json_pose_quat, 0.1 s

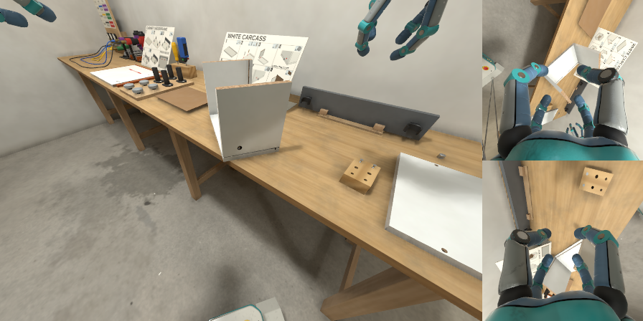R 421 -346 290, 28 -24 -93, 7 97 -23, 50, tips 0 -32 123, 32 0 123, 0 32 123, -32 0 123. L 505 158 344, 51 -37 -78, 84 40 36, 61, tips 0 37 123, 37 0 123, 0 -37 124, -37 0 123. Base. Head -15 42. Camera 155 -21 323, 72 -19 -67, -26 -97 0
{"right": {"position": [0.421, -0.346, 0.290], "rotation": [0.147, 0.020, 0.982, -0.119], "gripper": 0.050, "thumb": [0.000, -0.032, 0.123], "index": [0.032, 0.000, 0.123], "middle": [0.000, 0.032, 0.123], "ring": [-0.032, 0.000, 0.123]}, "left": {"position": [0.505, 0.158, 0.344], "rotation": [0.334, 0.550, 0.766, -0.003], "gripper": 0.061, "thumb": [0.000, 0.037, 0.123], "index": [0.037, 0.000, 0.123], "middle": [0.000, -0.037, 0.124], "ring": [-0.037, 0.000, 0.123]}, "base": [0.000, 0.000, 0.000], "head": [-0.261, 0.733]}

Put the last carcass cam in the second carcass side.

{"right": {"position": [0.422, -0.347, 0.290], "rotation": [0.146, 0.020, 0.982, -0.119], "middle": [0.000, 0.033, 0.123]}, "left": {"position": [0.505, 0.157, 0.343], "rotation": [0.333, 0.550, 0.766, -0.003], "middle": [0.000, -0.037, 0.123]}, "base": [0.003, 0.003, -0.089], "head": [-0.259, 0.733]}
